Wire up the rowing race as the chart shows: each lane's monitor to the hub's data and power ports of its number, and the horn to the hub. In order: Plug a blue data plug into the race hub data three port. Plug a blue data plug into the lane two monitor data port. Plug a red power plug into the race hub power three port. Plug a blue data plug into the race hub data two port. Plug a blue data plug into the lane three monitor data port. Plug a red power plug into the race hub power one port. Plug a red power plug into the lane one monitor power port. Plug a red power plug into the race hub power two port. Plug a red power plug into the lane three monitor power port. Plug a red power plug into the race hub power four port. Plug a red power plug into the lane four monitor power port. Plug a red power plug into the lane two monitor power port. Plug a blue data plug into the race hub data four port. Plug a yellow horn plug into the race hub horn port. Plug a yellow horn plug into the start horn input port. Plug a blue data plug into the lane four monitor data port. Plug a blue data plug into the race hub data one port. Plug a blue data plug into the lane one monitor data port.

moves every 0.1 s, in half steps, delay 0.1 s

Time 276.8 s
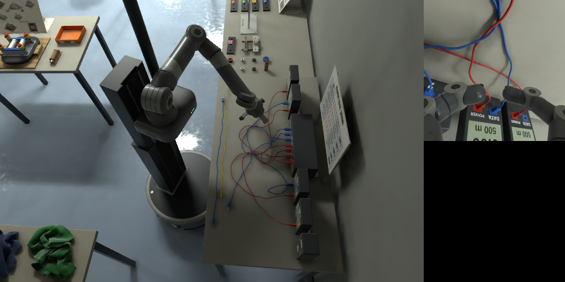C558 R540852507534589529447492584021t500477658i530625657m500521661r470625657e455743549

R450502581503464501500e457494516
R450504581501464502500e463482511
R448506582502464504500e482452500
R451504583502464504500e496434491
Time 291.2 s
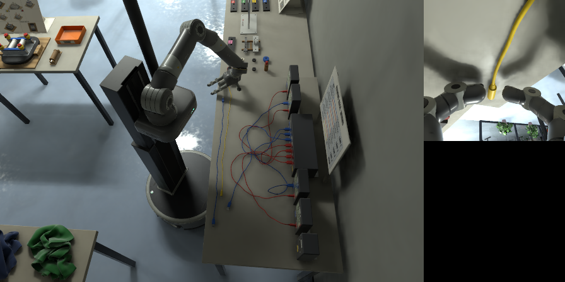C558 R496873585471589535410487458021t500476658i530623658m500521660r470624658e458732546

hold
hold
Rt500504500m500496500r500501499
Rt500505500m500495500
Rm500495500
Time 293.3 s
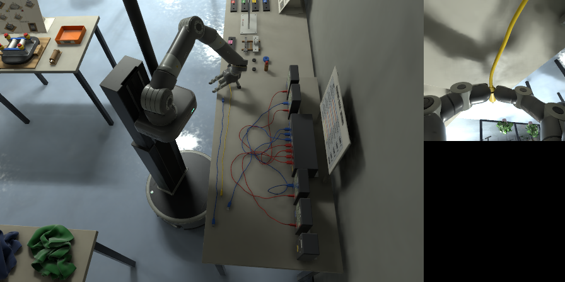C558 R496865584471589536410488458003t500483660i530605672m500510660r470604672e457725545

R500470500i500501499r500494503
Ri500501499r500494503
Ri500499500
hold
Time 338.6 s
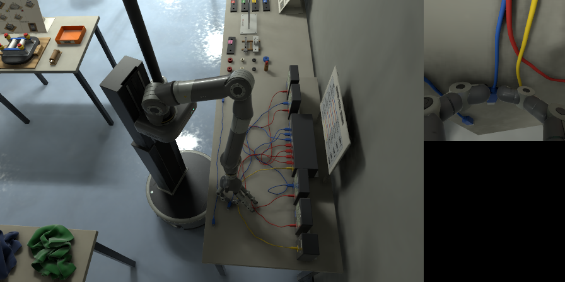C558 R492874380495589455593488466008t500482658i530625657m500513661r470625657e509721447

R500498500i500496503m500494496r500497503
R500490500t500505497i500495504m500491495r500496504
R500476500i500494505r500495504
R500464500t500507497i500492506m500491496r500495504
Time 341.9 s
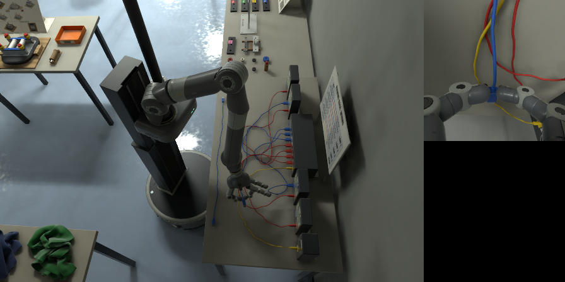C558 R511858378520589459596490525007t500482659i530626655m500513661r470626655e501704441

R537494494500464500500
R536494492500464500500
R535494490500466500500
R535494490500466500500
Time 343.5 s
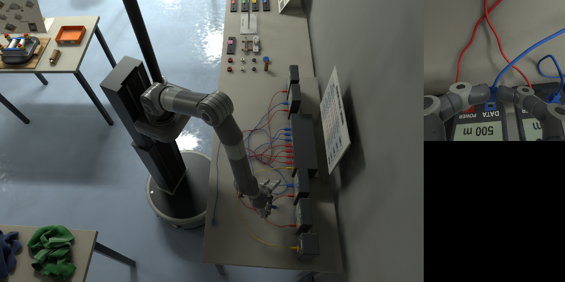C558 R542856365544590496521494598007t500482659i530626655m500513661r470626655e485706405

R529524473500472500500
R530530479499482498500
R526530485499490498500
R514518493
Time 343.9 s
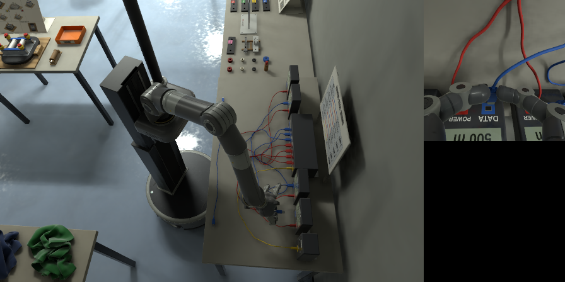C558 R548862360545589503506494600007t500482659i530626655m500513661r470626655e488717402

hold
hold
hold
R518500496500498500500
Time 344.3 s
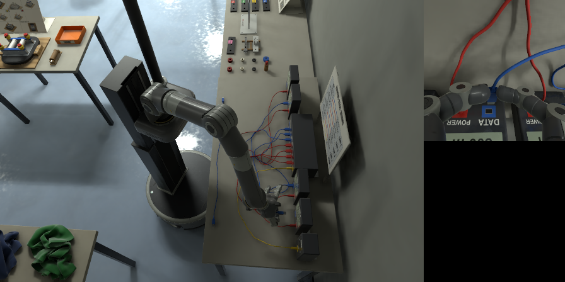C558 R549863360545589502506494600007t500482659i530626655m500513661r470626655e488717402

R534500493
R539500495
R537500498
R528500498
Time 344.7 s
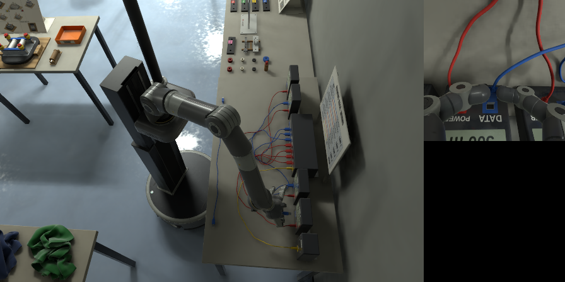C558 R557863359545589503505494600007t500482659i530626655m500513661r470626655e492721405

R521500497
R517500499
R515500499
R513500499
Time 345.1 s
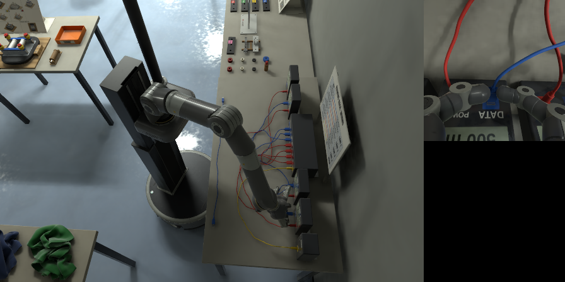C558 R561863359545589503504494600007t500482659i530626655m500513661r470626655e494724406

R513498499
R511498499
hold
hold
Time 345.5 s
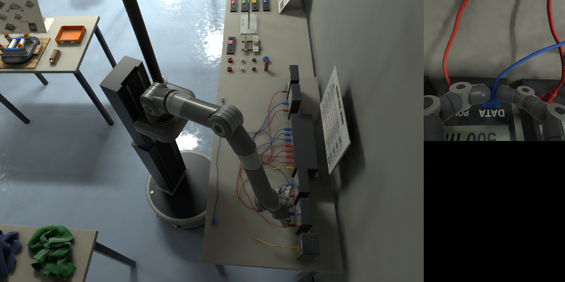C558 R562863359545589503505494600007t500482659i530626655m500513661r470626655e494724406

R509500500
R513500499
R517498499
R520498500
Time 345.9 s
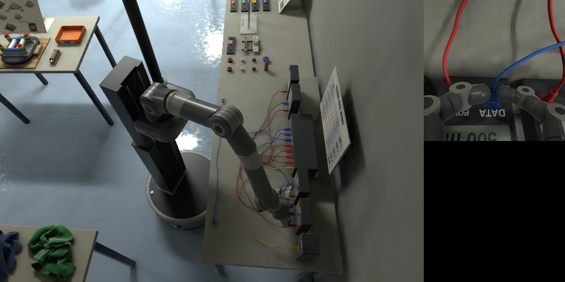C558 R563863358545589503505494600007t500482658i530626655m500513661r470626655e494725406

R522500501
R520500500
R518498500
hold
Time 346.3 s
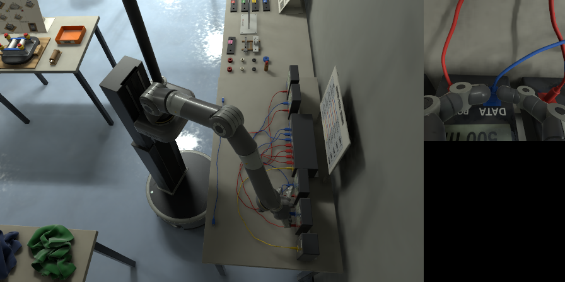C558 R564863358544590503504494600007t500483658i530626655m500513661r470626655e495726407

R511498499
R504498500
hold
hold
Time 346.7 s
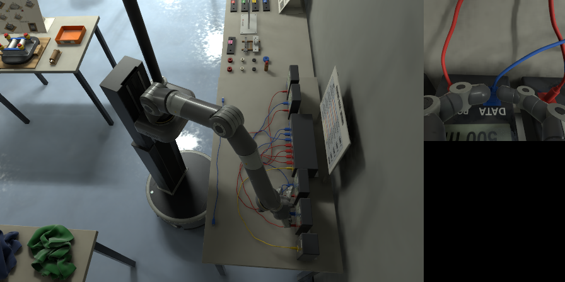C558 R564863358545589503505494600007t500482658i530626655m500513661r470626655e495725407

R503500501t500498499i500498502m500504499r500498502
R501498502t500493500m500510499
R498498501t500492500m500511499
R492494502t500494500
R479476503501502502500t500498500i500499501m500502500
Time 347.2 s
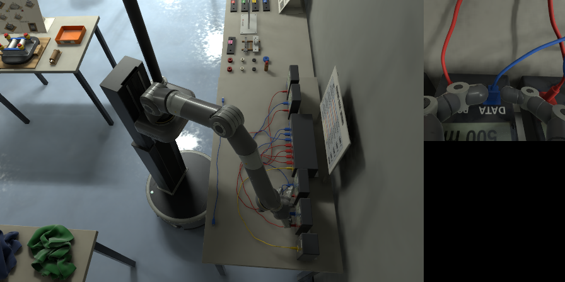C558 R563863358545589503504494600021t500477658i530625657m500521660r470625657e494724407

R464456504501506502500t500501500m500499500
R443448505500514500500t500501500i500500499m500498500
R424452507500522500500i500501499
R421472506502530499500i500501499
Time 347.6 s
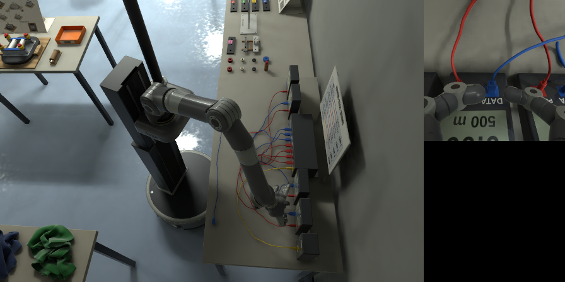C558 R553853359545589499513494599022t500477658i530623658m500522660r470624657e488709408

R427492505503534501500
R430502506503534501500
R434504509503534501500
R428506507503536501500
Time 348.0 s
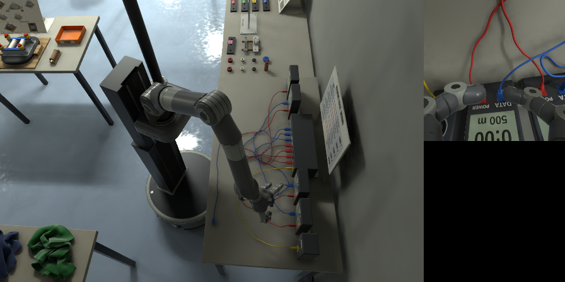C558 R537851361544589489538493592021t500477658i530625657m500521660r470624657e482701407

R431506508502536499500
R433506507500536500500
R434504505500536500500
R431504504500536500500
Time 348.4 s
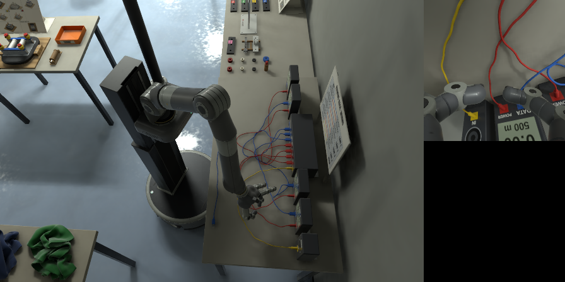C558 R523852362540589480559492580021t500477658i530625657m500521660r470624657e483699411

R431504504500536500500
R432504506500536500500
R433506507502536499500e517502523
R433506507502536499500e515504517
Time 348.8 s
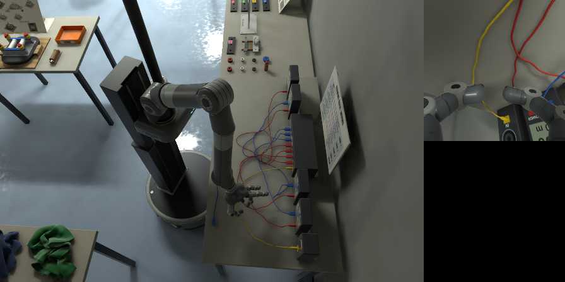C558 R505853363533589469581490557021t500477658i530625657m500521660r470624657e487698417

R434504505500536500500
R434504505500536500500
R433506507500534500500
R432506506500534500500
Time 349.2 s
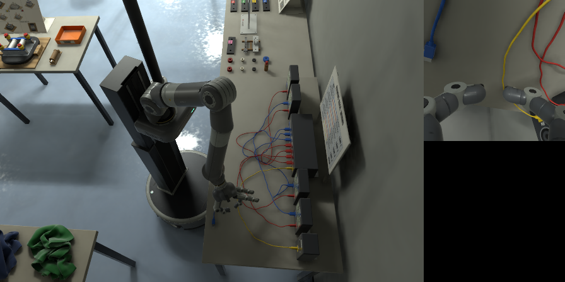C558 R490854364524589462594489532021t500477658i530625657m500521660r470624657e489699419

R434508505500536500500
R438514500500534500500
R445520497500528500500
R459528493500522500500
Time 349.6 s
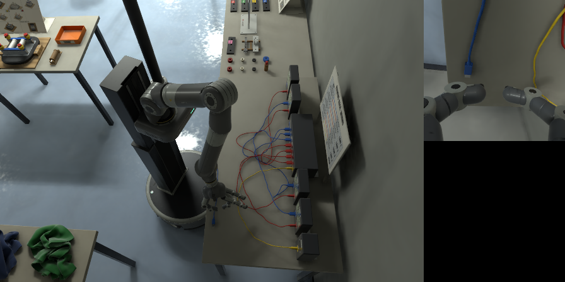C558 R476857365514589457599488507021t500477658i530625657m500521660r470624657e490702416

R472532491500514500500
R486520493500508500500
R496506497
hold
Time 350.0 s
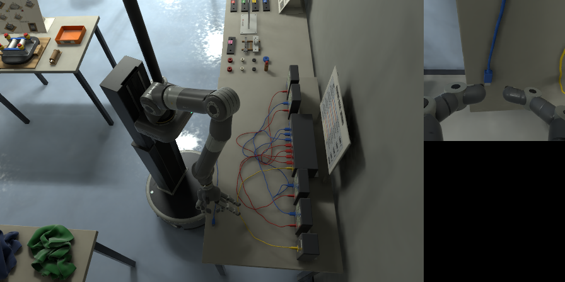C558 R470862363510589456599488497021t500477658i530625657m500521660r470624657e491707413

hold
R499520489
R497538479
R497544479
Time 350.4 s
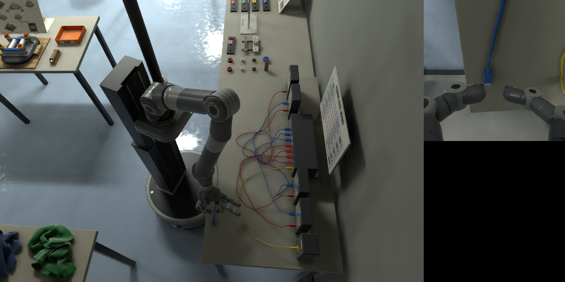C558 R470863362510589456599488497021t500477658i530625657m500521660r470624657e492709412

R498538486
R499530494
R499522498
R500514500
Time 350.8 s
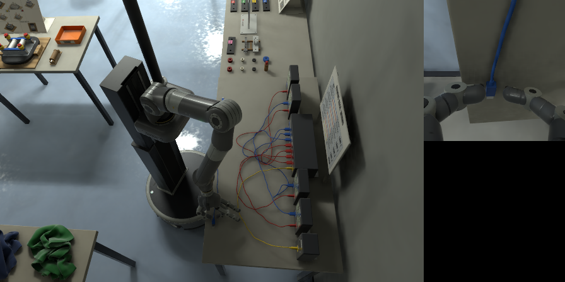C558 R470872359510589456599488497021t500477658i530625657m500521660r470624657e493718408

R500508500
hold
hold
Rt500503500m500496500
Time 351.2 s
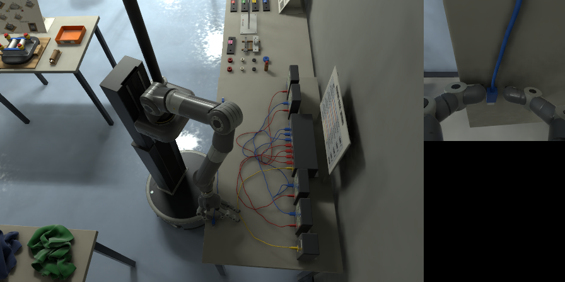C558 R470874359510589456599488497021t500477657i530625657m500521660r470624657e493720407

Rt500504500m500495500
hold
Rt500504500m500495500
R500500500m500495500
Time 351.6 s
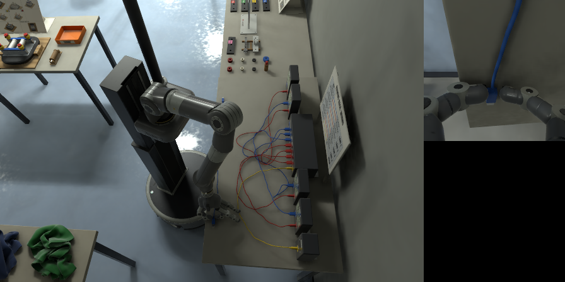C558 R470874359510589456599488497013t500480657i530625657m500517660r470624657e493720407

Rt500503500m500495500
Rt500503500m500495500
Rt500499500m500499500
Rt500505496i500496503m500489493r500497503
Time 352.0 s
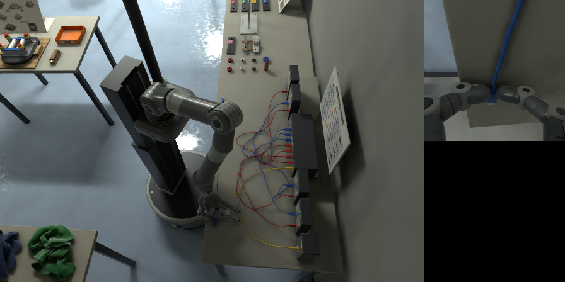C558 R470874359510589456599488497008t500482658i530625657m500513661r470624657e493720407

Rt500512492i500493506m500480486r500493506
Rt500513492i500493506m500479486r500493506
R500492500t500510494i500492506m500484490r500492506
R500482500t500509495i500492506m500485491r500492506
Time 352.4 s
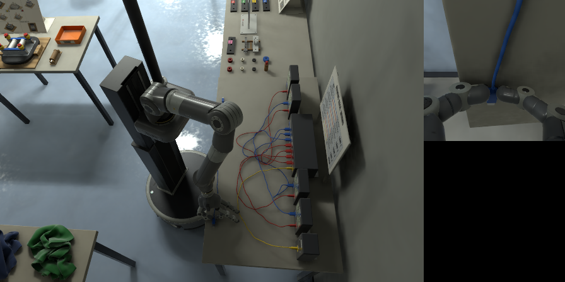C558 R470874359510589456599488497007t500482658i530617663m500512660r470617663e493719408

R500470500i500492506r500492506
R498460501i500492505r500492505
R500452500i500492505r500492505
R500452500i500492505r500492505
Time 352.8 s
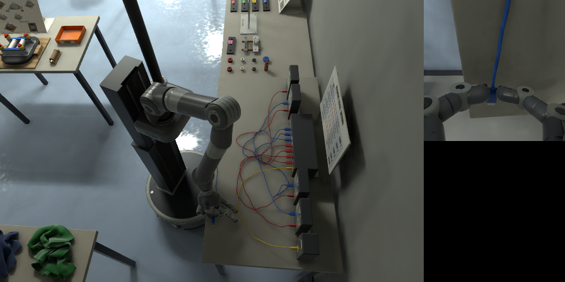C558 R470866359510589456599488497007t500482658i530608669m500512660r470609669e492714409

R500470500i500492505r500492505
Rt500510494i500492504m500484490
Rt500511493m500483489
Rt500513493i500496502m500481489
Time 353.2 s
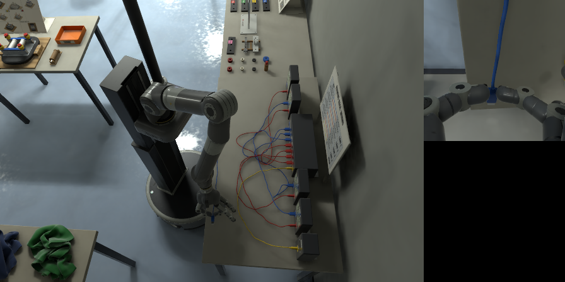C558 R470861359510589456599488497007t500482658i530598675m500512660r470600675e489707411

Ri500497501
Ri500514492r500512492
Ri500517490m500481488r500516490
Ri500516490r500516489
Ri500516489r500515489
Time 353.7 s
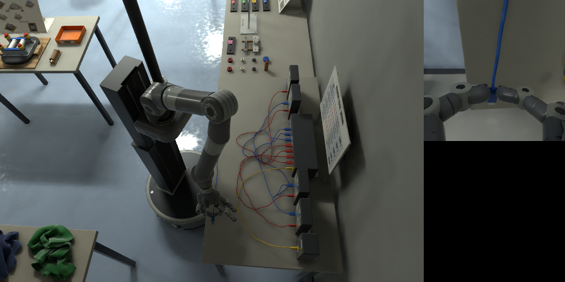C558 R470861359510589456599488497007t500482658i530607670m500512660r470608669e489707411

Ri500513490r500511491
Ri500511491r500509492
hold
Ri500505495r500503497
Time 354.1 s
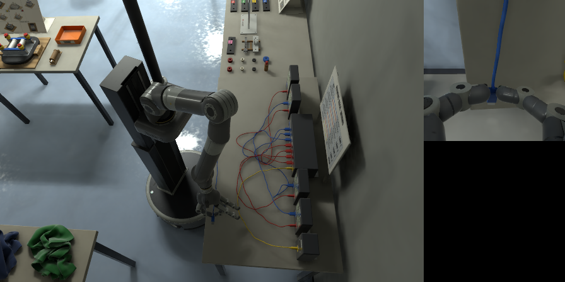C558 R470861359510589456599488497007t500482658i530622659m500512660r470623659e489707411

hold
hold
R520480500500494500500
R538460502499488503500
R543456502499488503500
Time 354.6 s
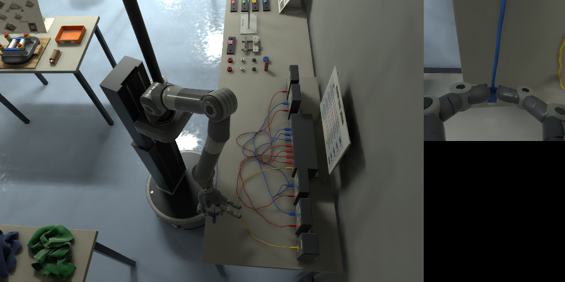C558 R474857359511589456599489502007t500482658i530623658m500512660r470624657e489702414

R541460503500488500500
R538462502500488500500
R537464503500488500500
R538464506500488500500
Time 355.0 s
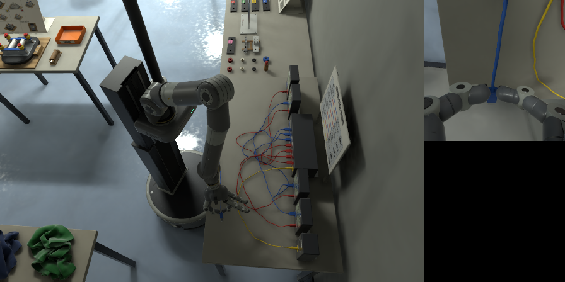C558 R483848360515589457599489511007t500482659i530623658m500512660r470624657e486694420

R539464508501488502500
R538464506501488502500
R541466507500488500500
R541468512500488500500
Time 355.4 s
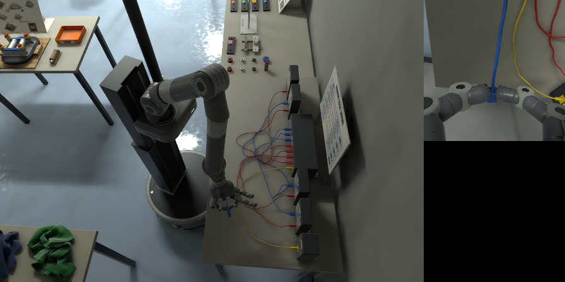C558 R492840361518589459597490521007t500482659i530623658m500512660r470624657e482686425

R540468514500488500500
R539468517500488500500
R539470517500488500500
R540472519500488500500
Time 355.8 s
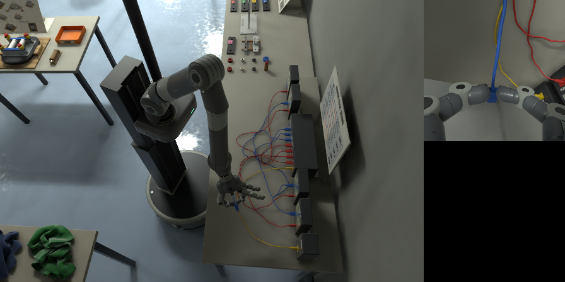C558 R501833365522589461595490530007t500482659i530623658m500512660r470624657e479681430

R540474523500488500500
R539476526500490500500
R539476526501488502500
R538478529501488502500
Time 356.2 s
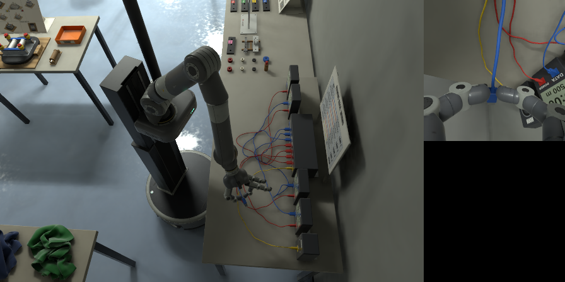C558 R509829370524589462592490537007t500482659i530623658m500512660r470624657e477677434

R537482531500488500500
R537484536500488500500
R537484536500488500500
R535488537500488500500
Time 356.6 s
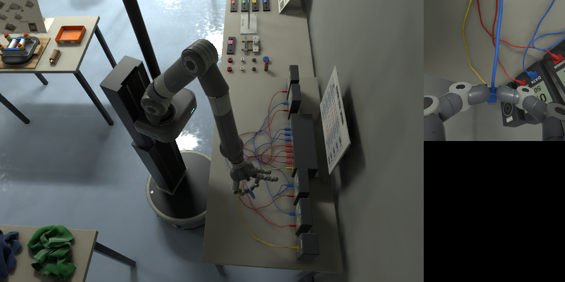C558 R518824378528590465588491547007t500482659i530623658m500512660r470624657e474674440

R531490538500488500500
R533492542500488500500
R531492543500488500500
R529496544500488500500
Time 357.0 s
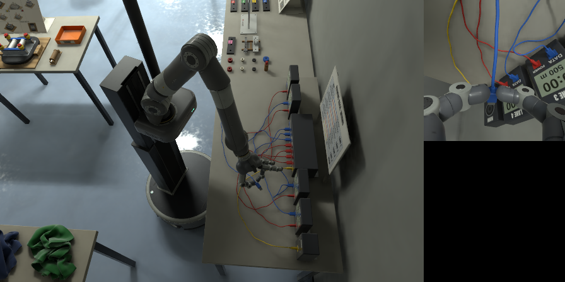C558 R526822387531590468583491555007t500482659i530623658m500512660r470624657e474673445

R528500544500488500500
R526500545501488502500
R526500545501488502500
R524502546500488500500
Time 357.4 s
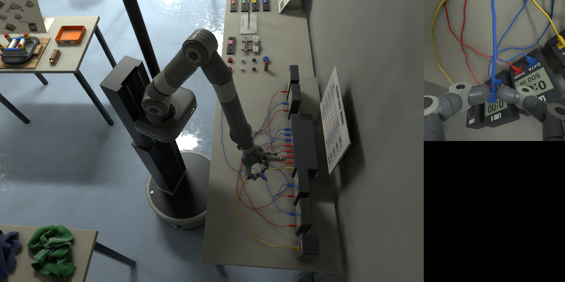C558 R532822398533590471578492562007t500482659i530623658m500512660r470624657e475673450

R522506547500488500500
R522506547500488500500
R522506547500488500500
R520508548500488500500
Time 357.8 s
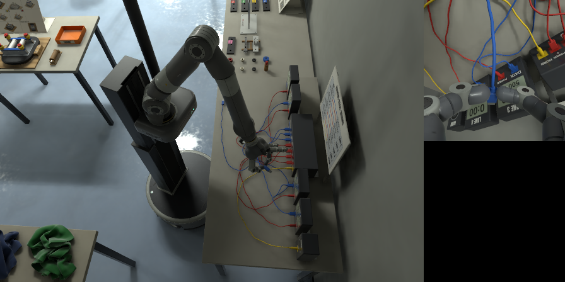C558 R537823408535590474572492569007t500482659i530623658m500512660r470624657e477674456

R519510549500488500500
R519512549500488500500
R519512549498488501500
R516512548498488501500
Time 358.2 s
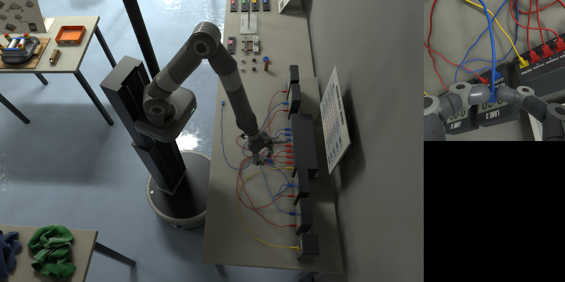C558 R541826418537590476566493575007t500482659i530623658m500512660r470625657e479675460

R514512549500488500500
R513514547500488500500
R514516549500488500500
R512516549500488500500
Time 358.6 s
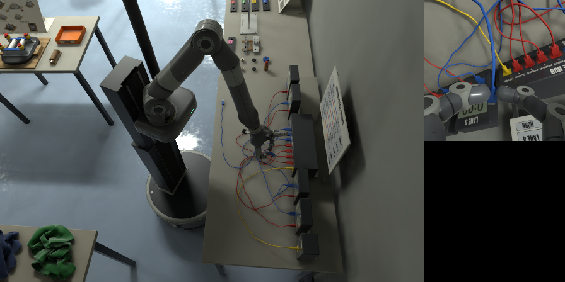C558 R545829430539590479558494581007t500482659i530623658m500512660r470625657e482678469

R512516549500488500500
R511516548500488500500
R511516548500488500500
R510518549500488500500
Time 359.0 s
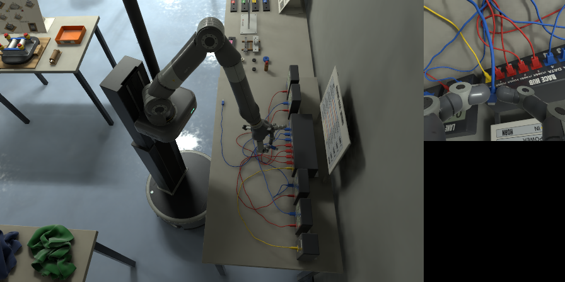C558 R548833441540590483550494586007t500482659i530623658m500512660r470625657e484681475

R510518550500488500500
R510518549500488500500
R509520547500488500500
R510520549500488500500
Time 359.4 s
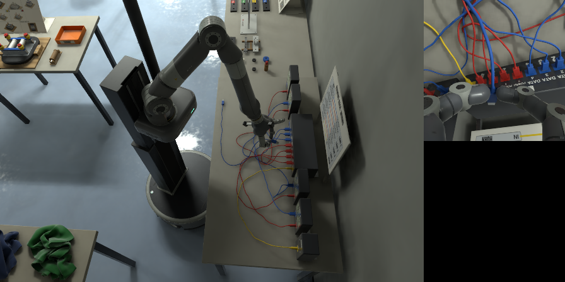C558 R550836451541590486543495590007t500482659i530623658m500512660r470625657e486684480

R510520549500488500500
R508520549500488500500
R507520548500488500500
R506520546500488500500
